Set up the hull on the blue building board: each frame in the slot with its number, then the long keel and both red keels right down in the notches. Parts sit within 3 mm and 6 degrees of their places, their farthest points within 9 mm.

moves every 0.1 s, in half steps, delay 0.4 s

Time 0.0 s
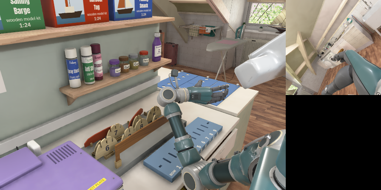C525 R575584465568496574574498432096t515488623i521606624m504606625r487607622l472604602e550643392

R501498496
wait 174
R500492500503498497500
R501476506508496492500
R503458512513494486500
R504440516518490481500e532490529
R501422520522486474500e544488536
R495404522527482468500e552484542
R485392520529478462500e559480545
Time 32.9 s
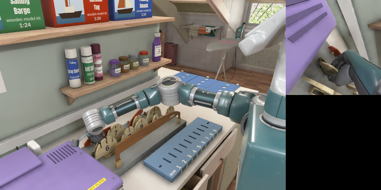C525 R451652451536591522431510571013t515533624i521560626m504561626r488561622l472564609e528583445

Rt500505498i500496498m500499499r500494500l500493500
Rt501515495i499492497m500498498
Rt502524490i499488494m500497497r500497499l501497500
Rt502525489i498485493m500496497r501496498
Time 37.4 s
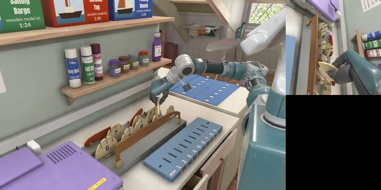C525 R524610477497592539403507477000t517540624i520556627m504553625r487549622l471558609e627578471

R600502535500460500500e555540455
R600508535500460500500e544532460
R595530534500460500500e534530464
R591550533500462500500e529524468
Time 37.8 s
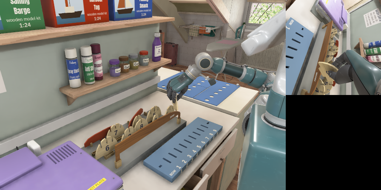C525 R544610484485592537413506451000t517540624i520556627m504553625r487549622l471558609e645587460

R588568531500464500500e524520471
R584576530500466500500e515516480
R582578531500468500500e511512485
R577578528500468500500e504510493
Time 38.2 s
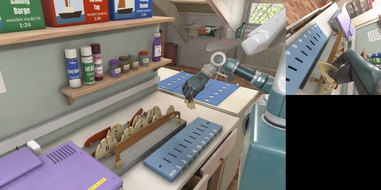C525 R564616491474592531431504428000t517540624i520556627m504553625r487549622l471558609e653594452

R564578523500474500500
R548576517500480500500
R527556508
R508532500501496498500
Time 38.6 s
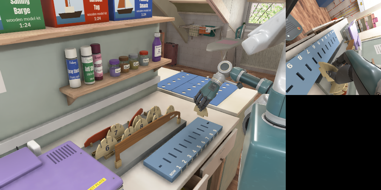C525 R582633498467592523450504414000t517540624i520556627m504553625r487549622l471558609e657597448

R500512498
hold
hold
hold
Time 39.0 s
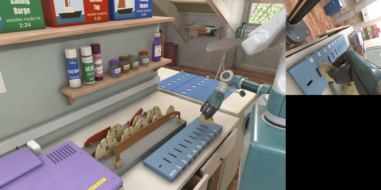C525 R588645500465592519458503409000t517540624i520556627m504553625r487549622l471558609e657597448

hold
hold
R497498497
R495498497
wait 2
R500500498
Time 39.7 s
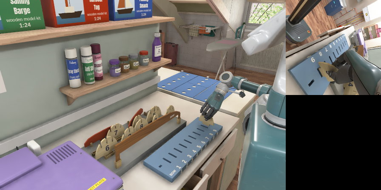C525 R588645500466592520458504409000t517540624i520556627m504553625r487549622l471558609e657597448

hold
R500504500499500502500
R499506502497498503500
R497508505495498503500
R497508505
R498510500499500502500
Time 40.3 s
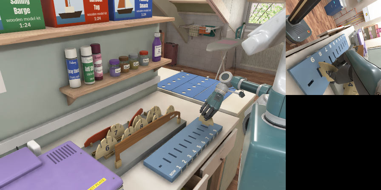C525 R588646500465592520458504409000t517540624i520556627m504553625r487549622l471558609e656597448

R500510498
R501510498
R501508498
R500508498
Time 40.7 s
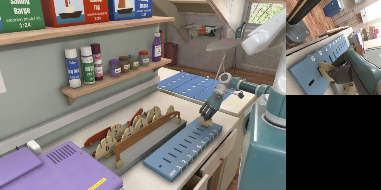C525 R587648501463592517459500409000t517540624i520556627m504553625r487549622l471558609e655597450

R500510498
R500512498
R500514500
R500514500
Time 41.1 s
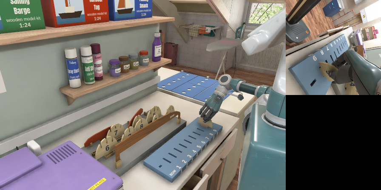C525 R587650501463591517459500409000t517540624i520556627m504553625r487549622l471558609e655597450

R500514498
R500510498
hold
hold
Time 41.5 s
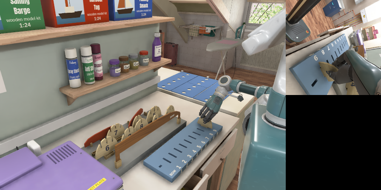C525 R587651502463591517459500409000t516540624i520556627m504553625r487549622l471558609e655597450

R500502498t500510496i500494498m500497499r500499500l501501500
R500500498t500499500i500499500m500499500r500499500l499500500
R500496498i500501500m500501500r500501500l500501500
R499492496t500499500i500501500m500502500r500502500l500502500
R499484496t500499500i500502500m500503500r500503500l500503500
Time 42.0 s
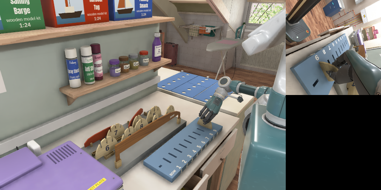C525 R587652502462591517459500409000t516540623i520557627m504553625r487549622l471558609e655597450

R499470496t500498500i500503500m500503500r500503500l500503500
R499444496t499491500i500509499m500508500r500511500l500508500
R499418496t499490501m500509500r500516500l500508500e497496505
R499404496t499493500i501505498r500512500l501506500e494496508
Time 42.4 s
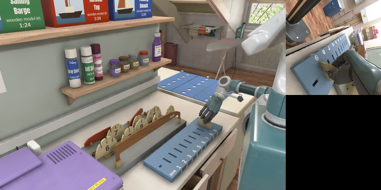C525 R587651502463591517459500409005t517537624i520559627m504556625r487551622l471560609e655597450

R497404497i501501499m500504500e492492510
R493422496500502500500l501501500
R484444496500508498500
R465468490501518498500
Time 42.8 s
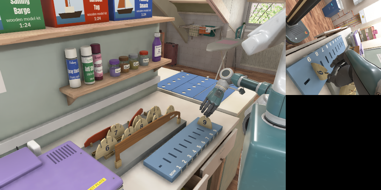C525 R587635501463591517459500409023t515528624i520567626m504565625r487566622l471568609e655596450

R447488485501528498500
R437500481501534498500
R431500480504536499500i500499500
R429500481504538499500
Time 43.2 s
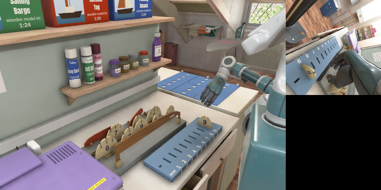C525 R584623501465592519453501412024t515528624i521567625m504566625r487567622l472569609e654595451

R429500479504538499500e495500505
R429502479504538499500e490494511
R427500481504538499500e486490516
R429500481503538497500
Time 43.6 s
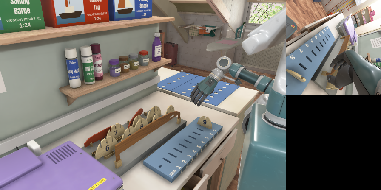C525 R570623498473592529432503427024t515528624i521566625m504566625r487567622l472569609e655594450

R429500481503538497500
R429502481504538499500
R430500483504538499500
R430500483504538499500
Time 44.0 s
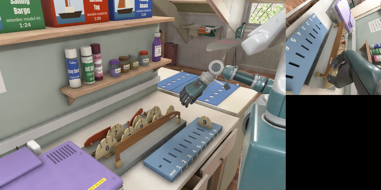C525 R556623494484591538414506449024t515528624i521566625m504566625r487567622l472569609e652592454

R427500481504538499500
R429500481503538497500
R430500483503540497500
R430500483504540499500
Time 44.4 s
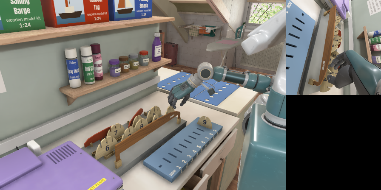C525 R541623492497590543404509474024t515528624i521566625m504566625r487567622l472569609e644585461

R429500481504538499500
R432498482504538499500
R432498482503538497500e395468525
R430500483503538497500e387462516
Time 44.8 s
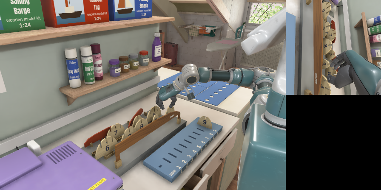C525 R526623488511589544401511502024t515528624i521566625m504566625r487567622l472569609e627579471

R430500483504538499500e387468508
R432502484504538499500
R436508485503536497500
R447522487501530498500
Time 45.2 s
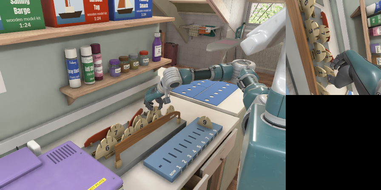C525 R512623485524588541405512530024t515528624i521566625m504566625r487567622l472569609e603572476

R462536489502522500500
R482536494
R497524495
R503510495500500500500
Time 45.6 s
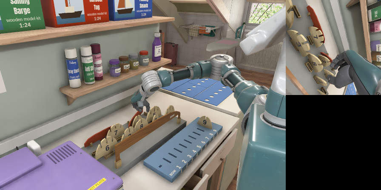C525 R498625482535587535416513553024t515528624i521566625m504566625r487567622l472569609e581568475

hold
hold
R500518498t500501500i500498500m500497500r501496499l500497500
R502538500t500503500i500495500m500495500r501494499l500494500
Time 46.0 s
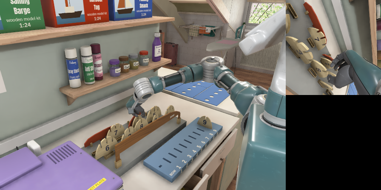C525 R496631482537587534419512557024t515528624i521566625m504566625r487567622l472569609e577570475

R502552500r500494500
R501550498t500503501i500495500m500495500r500495500l501494500e494514500
R501538496t500503501i500495500m500495500r500495500l500494500
R501518498t500504500i500495500m500495500r500495500l500494500
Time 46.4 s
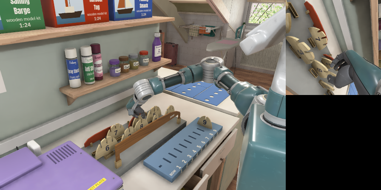C525 R496635482537586534419513557020t515529624i521564625m504564625r488563621l472566609e576572475

R501506498t499506500i500495500m500495500r500495500l500494500
Rt499506500i500495500m500495500r500495500l500495500
Rt500505500i500494500m500495500r500496500
Rt501505498i500497499m500499499r500495500l500496500
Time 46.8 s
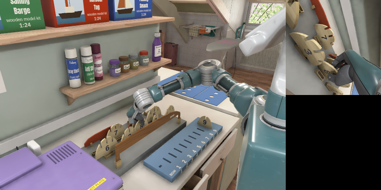C525 R496643482537586534419513557010t516533625i521557625m504558625r488557622l472558610e575574475

Rt502514495i499493497m500498498
Rt502523490i499490494m500496497
Rt502524490i499487494m500495498r501496498
Ri499485494
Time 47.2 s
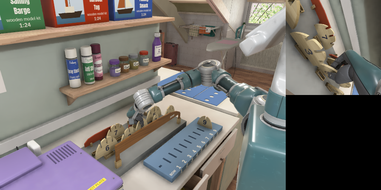C525 R496643482537586534419512557003t515535625i521554626m504553626r487552622l472553610e575575475

Rm501494498
hold
Ri499484493
R503498497
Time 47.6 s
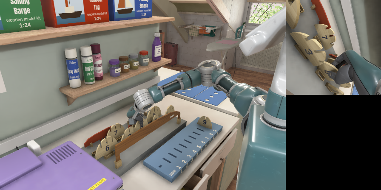C525 R496643482537586534419512557000t516539624i521555626m504553625r488550622l472551610e575575475

hold
hold
hold
Rt501523490i500490496m500496497l500504500
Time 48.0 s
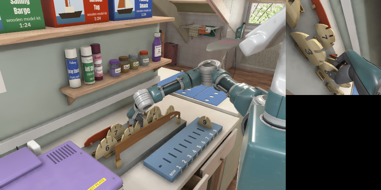C525 R496643482537586534419512557000t516538624i520555626m505552625r488549622l472551610e575575475

hold
Rt501522491r500498499l500504500
Ri499488495m500495498l500504500
Rt500521491l500504500
Ri499490497l500504500
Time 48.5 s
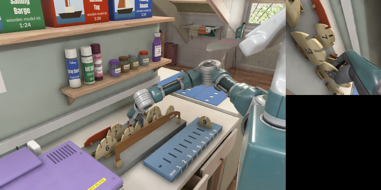C525 R496643482537586534419512557000t516539624i521556626m504553625r488549622l472553610e575575475

hold
hold
hold
R501488496
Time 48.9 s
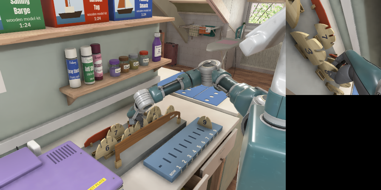C525 R496643482537586534419512557000t516539624i521556626m504553625r487550622l472558610e575575475

R501474496
R501444498
R501420498500498500500
R508404498500496500500
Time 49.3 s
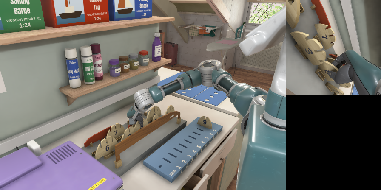C525 R496643482537586534419512557001t516540624i521557627m504553625r487550622l472560610e575574475

R516402498500490500500e533464502
R535406499500480502500
R552416501500472502500
R563442505499466502500
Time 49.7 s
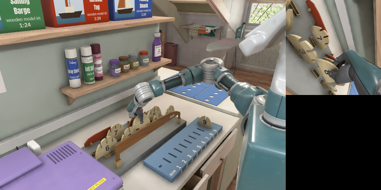C525 R496631482537587534418512556000t516540623i521557627m504553625r487550622l472560610e578570475

R563468505499462502500
R565490504500462500500
R565496502500464500500
R565498502499464502500
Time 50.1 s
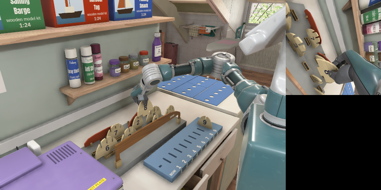C525 R504612483530587540410511543000t516540623i521557627m504553625r487550622l472560610e595566476

R565498504499462502500
R566498506499462502500
R566498506499462502500
R565498504499462502500
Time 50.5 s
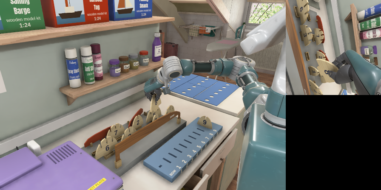C525 R518610485517587546402511517000t516540623i521557627m504553625r487550622l472560610e616573474

R565498504499462502500e570544458
R566498506498462500500
R564498507500462502500
R566498506500462502500
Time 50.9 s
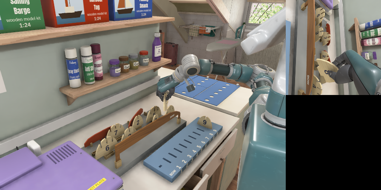C525 R531610486502588548401509489000t516540623i521557627m504553625r487550622l472560610e635581467

R566498506500462500500
R566498506498462500500
R564504507499462502500
R564522508500464502500e525530469
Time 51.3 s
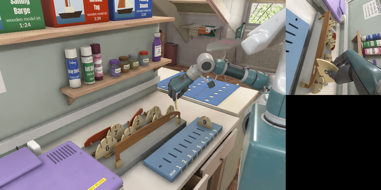C525 R544610488488588546408507462000t516540623i521557627m504554625r487550622l472560610e647590458

R564542508500464500500e523532469
R564564508498462500500e521528470
R562580509498462500500e518522473
R562586509500462502500e514520476
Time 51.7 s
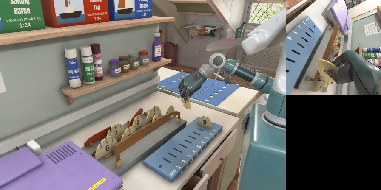C525 R557611490475588540422505438000t516540623i521557627m504554625r487550622l472560610e654596451

R560586509500464502500e508516483
R549582506500472500500
R532574504500480500500
R516552500
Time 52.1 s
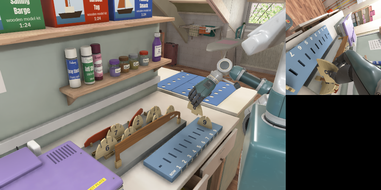C525 R571626491464588531441504419000t516540623i521557627m504553625r487550622l472560610e658601445

R506528499502496500500
R500510498
hold
hold
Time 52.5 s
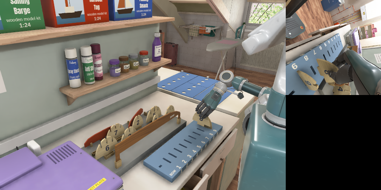C525 R580642493458588523457503410000t516540623i521557627m504553625r487550622l472560610e659603443

hold
hold
hold
hold
